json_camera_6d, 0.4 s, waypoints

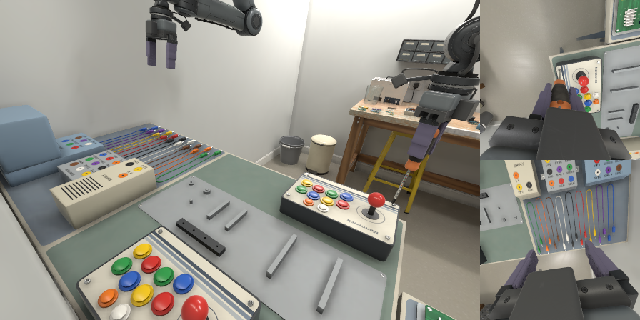R -265 -324 732, -14 93 35, -80 -31 51, 94. L 395 -23 476, -4 88 46, -85 21 -48, 33. Base. Camera 400, 4 -88 -48
{"right": {"position": [-0.265, -0.324, 0.732], "rotation": [-0.586, 0.207, -0.784, -0.798, -0.314, 0.514], "gripper": 0.094}, "left": {"position": [0.395, -0.023, 0.476], "rotation": [0.526, 0.415, -0.742, -0.849, 0.214, -0.483], "gripper": 0.033}, "base": [0.000, 0.000, 0.000]}

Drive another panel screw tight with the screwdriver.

{"right": {"position": [-0.265, -0.324, 0.733], "rotation": [-0.586, 0.207, -0.783, -0.798, -0.314, 0.514], "gripper": 0.094}, "left": {"position": [0.393, -0.021, 0.480], "rotation": [-0.259, 0.420, -0.870, -0.964, -0.168, 0.206], "gripper": 0.023}, "base": [0.000, 0.000, 0.000]}
